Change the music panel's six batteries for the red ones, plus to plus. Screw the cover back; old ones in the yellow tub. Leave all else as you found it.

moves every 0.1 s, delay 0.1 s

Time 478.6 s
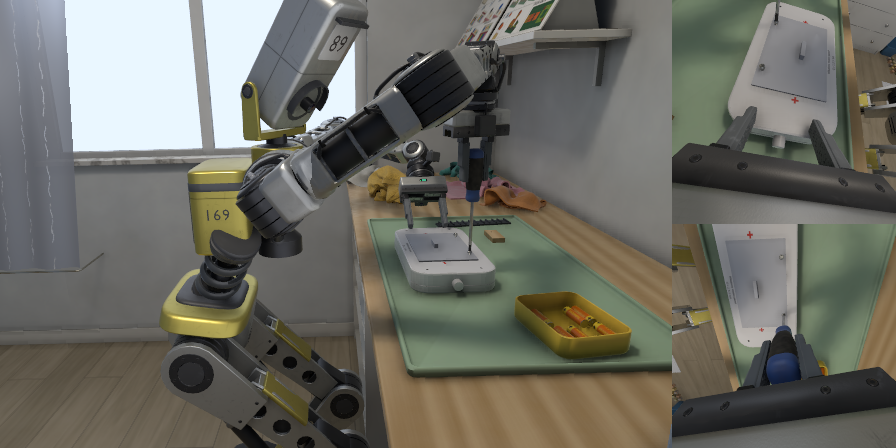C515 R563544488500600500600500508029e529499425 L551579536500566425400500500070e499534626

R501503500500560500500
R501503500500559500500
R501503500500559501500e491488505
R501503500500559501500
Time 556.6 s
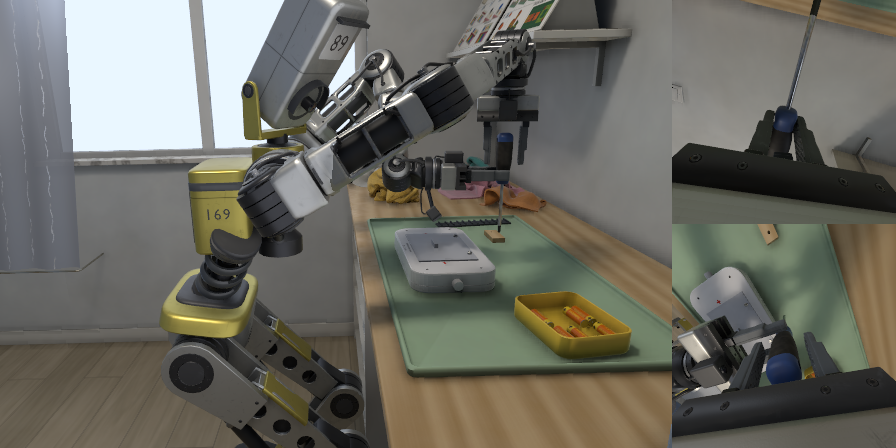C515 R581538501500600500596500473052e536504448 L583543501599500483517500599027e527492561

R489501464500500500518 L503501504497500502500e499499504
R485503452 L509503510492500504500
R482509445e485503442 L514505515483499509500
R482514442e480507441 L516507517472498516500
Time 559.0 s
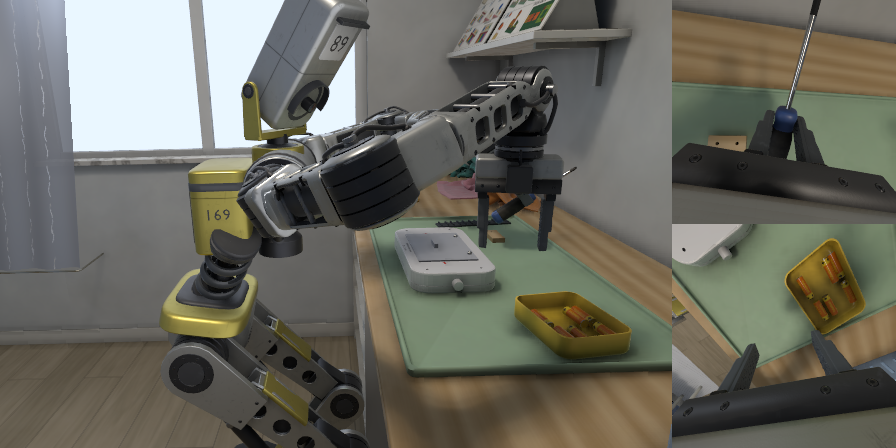C515 R560556425500600500596500473070e505523382 L604564524555583488489493401027e536527592

L506511505482464517500
L506511506484463517500
L506512506486463517500
L507512505487462516500
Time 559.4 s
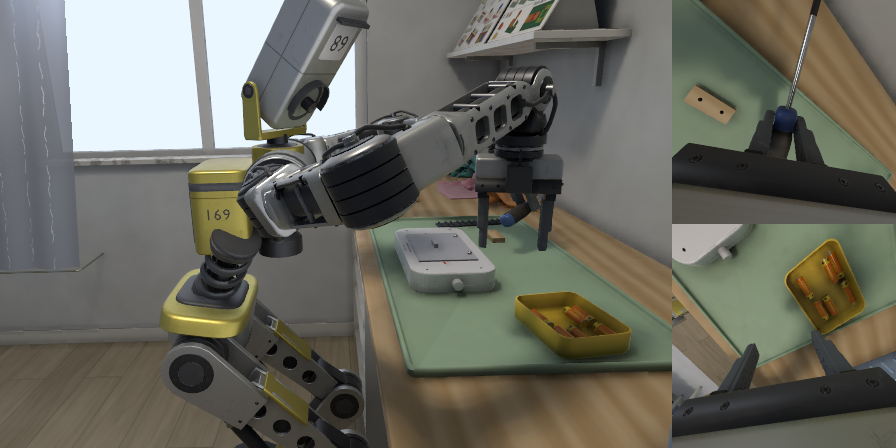C515 R559556425500600500596500473070e505523382 L607570526538592490546472416027e539530587

L507513505489461516500
L507515506491460516500e507503479
L508517505493460515500
L508520505496461514500
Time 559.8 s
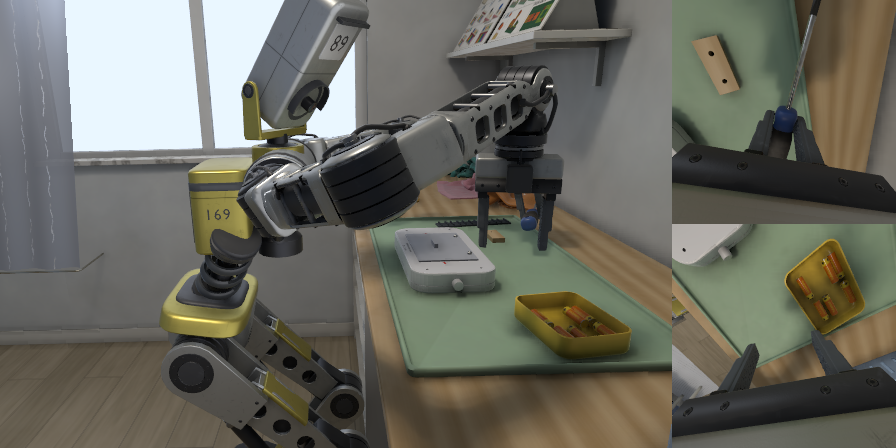C515 R560556425500600500596500473070e505522382 L610576529520598492590478462027e542532579

L507525503498471511500
L506528501499486505500
L505526500
L503519499
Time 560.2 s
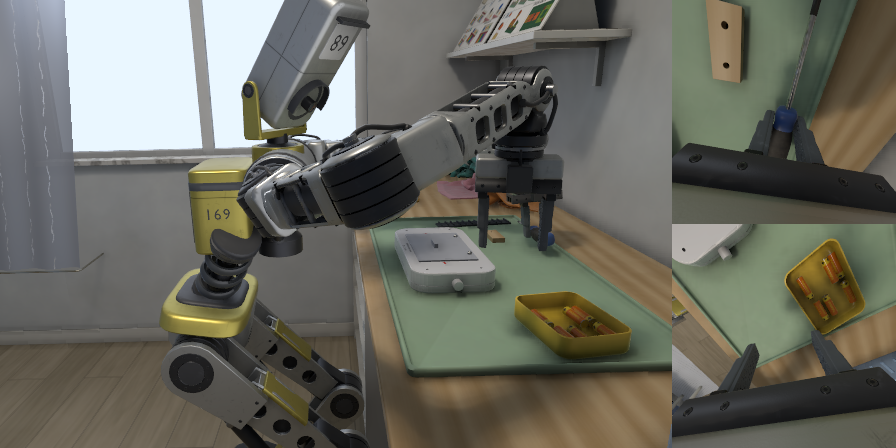C515 R560556425500600500596500473070e505522382 L613587530509599494599490496027e545537569

L501510500
hold
L500500500500500500515
hold
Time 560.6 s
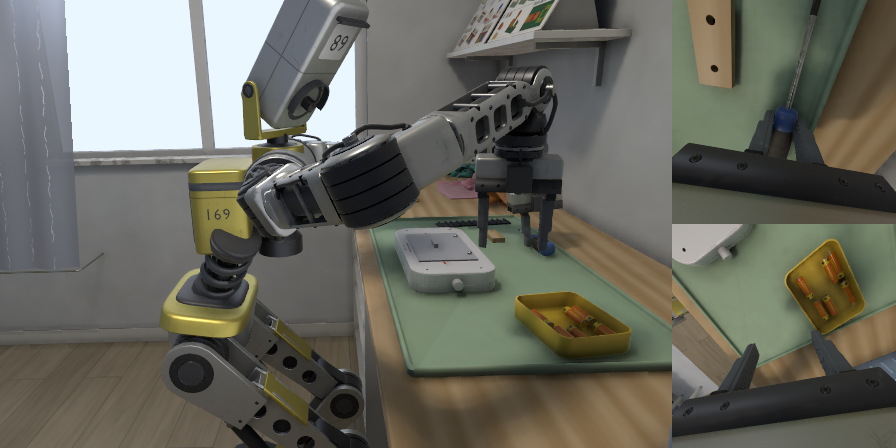C515 R559556425500600500596500473070e505522382 L613591530510599494599490496027e545540569

hold
L500500500
L500493501
L498480501
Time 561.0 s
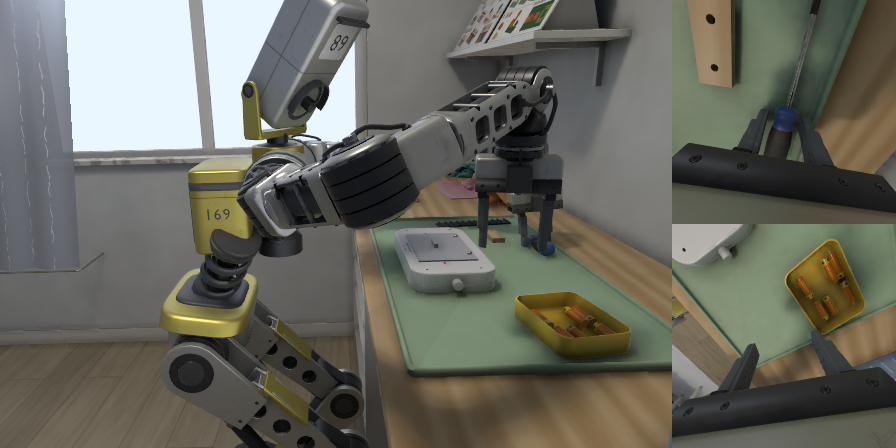C515 R560556425500600500596500473070e505522382 L613591530510599494599490496042e545540569

L495467504500500500528
L490460509e496478514
L481461518501500501500e492477527
L469470530501500502500
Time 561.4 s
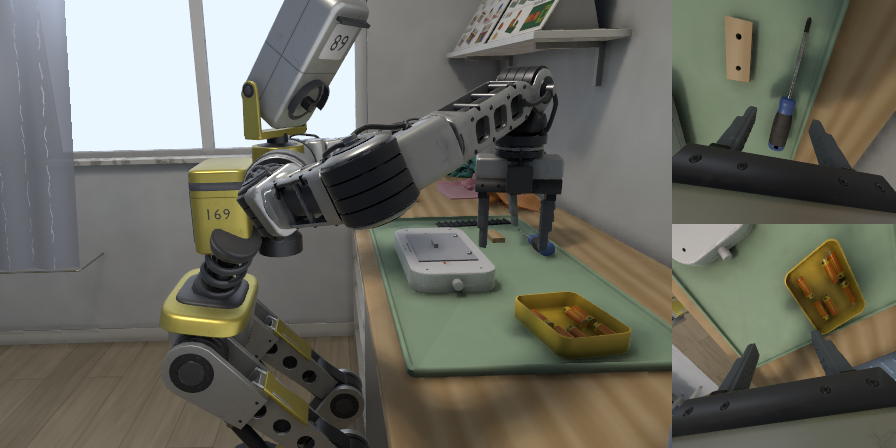C515 R560556425500600500596500473070e505522382 L610576532510599494599490496070e544533572

L462480538501500502500
L458484542501500503500
L457485542502500504500
L457485542502500503500
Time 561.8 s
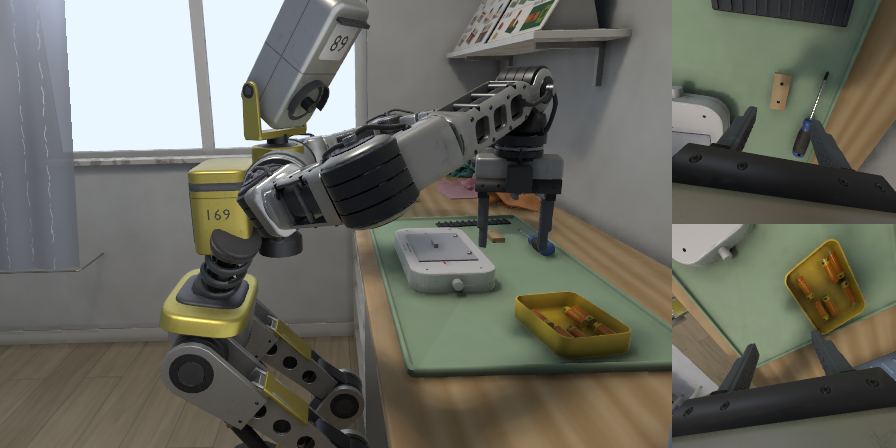C515 R560556425500600500596500473070e505523382 L593567548507600496600493496070e536529592

L457486542502500503500
L457486542502500504500e468496537
L458486541502500504500e465493534
L459486541502500503500e463493531
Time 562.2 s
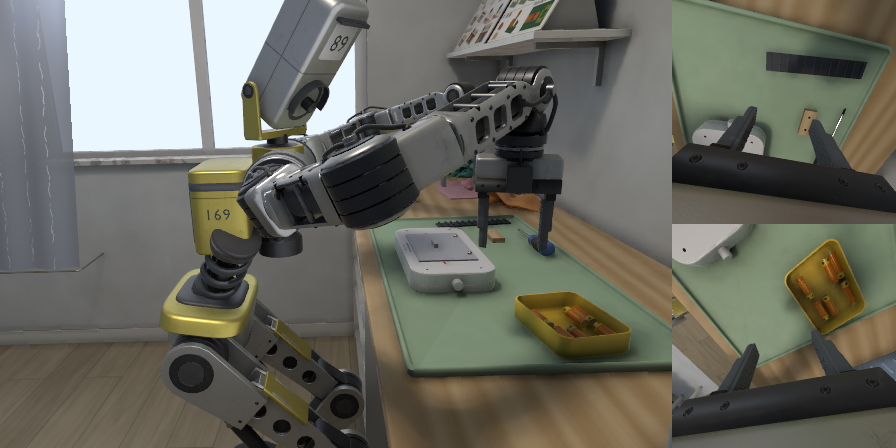C515 R560556425500600500596500473070e505523382 L574561566503600499600497496070e523528610

L464487536e466498526
L473491527501500502500e474500518
L484495516e486501509
L493498507
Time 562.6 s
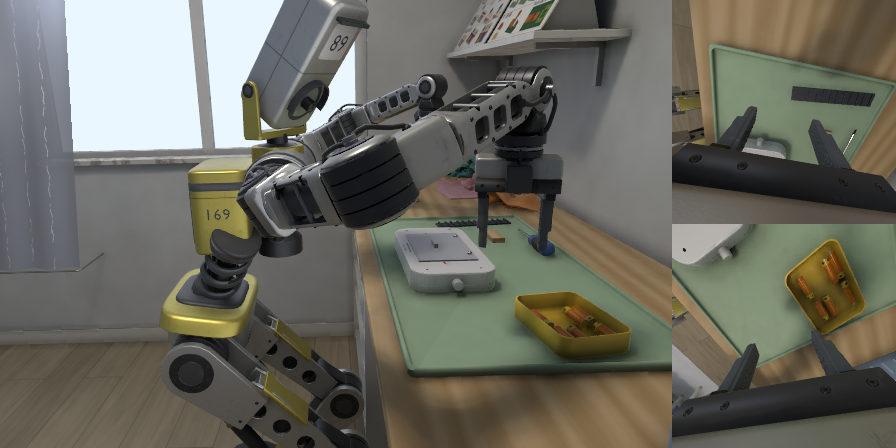C515 R559556425500600500596500473070e505523382 L560556579501600500600499496070e508527621

hold
hold
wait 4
R500499500
hold
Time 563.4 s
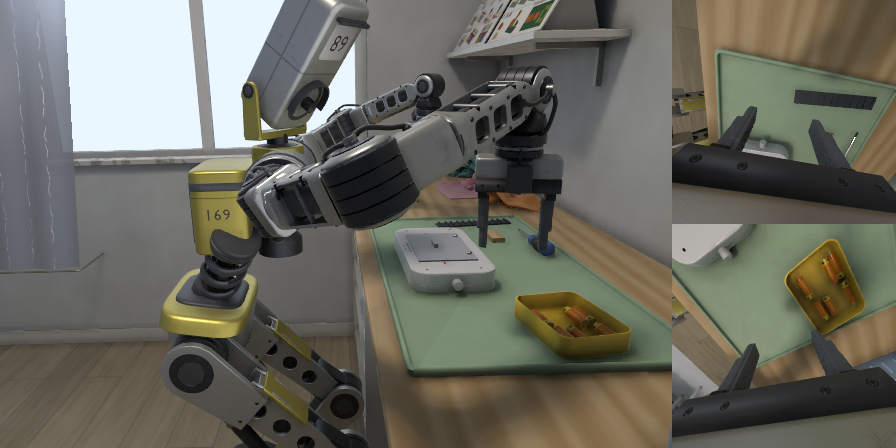C515 R559556425500600500596500473070e505523382 L559555580500600501600500496070e506527622

hold
hold
hold
hold
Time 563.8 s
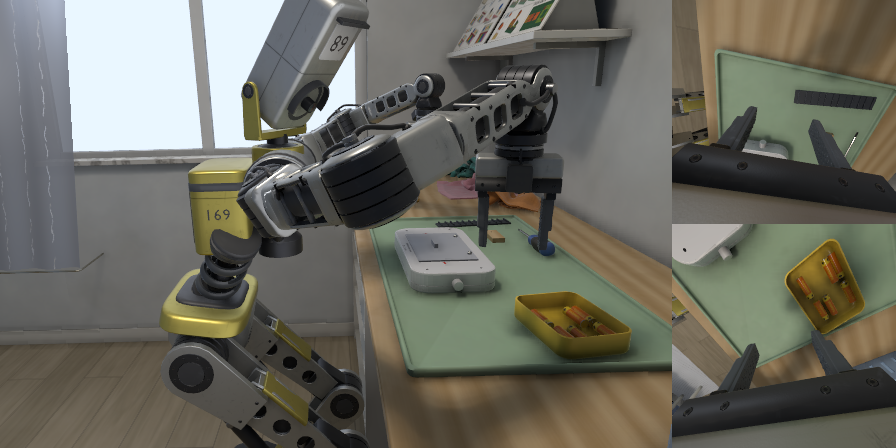C515 R559556425500600500596500473070e505522383 L559555580500600501600500496070e506527622

hold
hold
hold
hold
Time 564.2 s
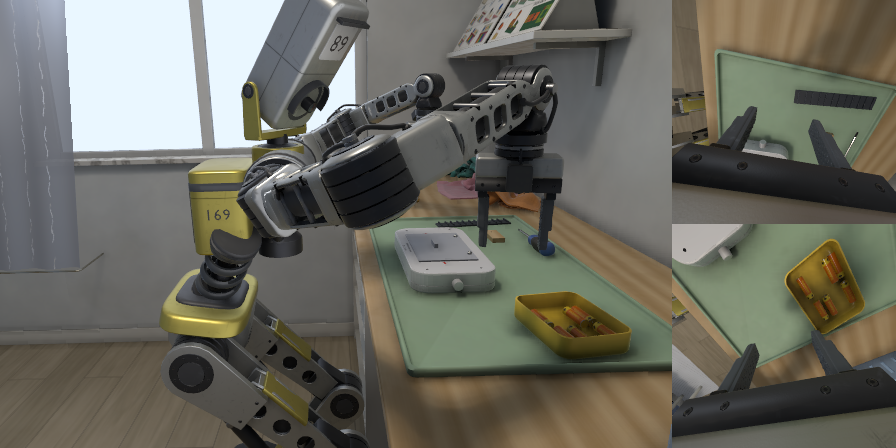C515 R560556425500600500596500473070e505522383 L559555580500600501600500496070e506527622

done
